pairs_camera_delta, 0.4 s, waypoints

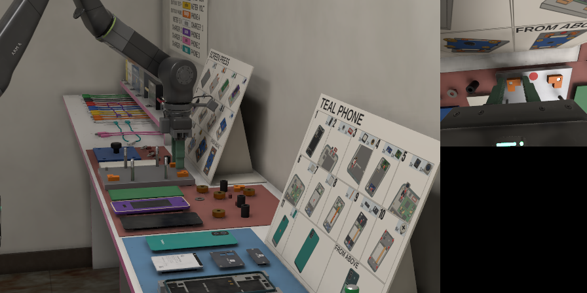R -106 38 1849, -2 97 23, 26 22 -94, 35. Base. Camera 498, 1 -97 -23

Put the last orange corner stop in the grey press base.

position x=-2 y=-24 z=-20 rotation rx=+0.0 ry=+0.0 rz=-0.1 grip=+33 | base forward=+0 left=+0 turn_left=+0.0
